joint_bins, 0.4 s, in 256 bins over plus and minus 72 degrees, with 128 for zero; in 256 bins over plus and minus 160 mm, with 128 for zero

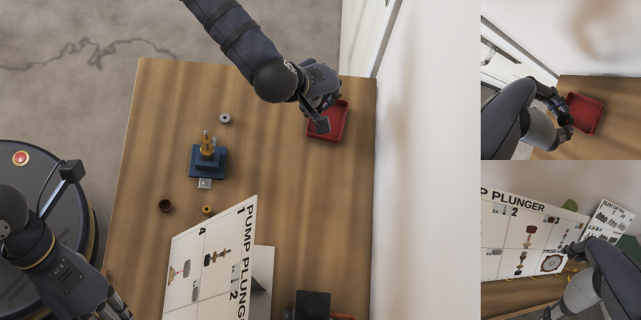R joints 97 14 -74 81 -120 93 -118, 622 -8 312, 0 0 -100, 100 0 0, 96, tips 15 -12 123, 21 106 124, 4 106 125, -13 107 122, -28 104 102. L joints 84 53 -93 64 53 -84 95, 622 533 92, -1 0 -100, -20 -98 0, 18, tips 15 -29 124, 23 -62 125, 6 -62 125, -10 -43 56, -22 -42 51. Torso joints 718. Base. Camera 927 -73 1360, -25 31 -92, 77 64 1

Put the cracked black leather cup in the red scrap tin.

128 128 128 128 128 128 128 255 128 128 128 128 128 128 128 128 128 128 128 128 128 128 128 122 116 130 101 129 131 131 8 128 128 128 128 128 128 128 128 128 128 128 128 128 128 128 128 128 128 128
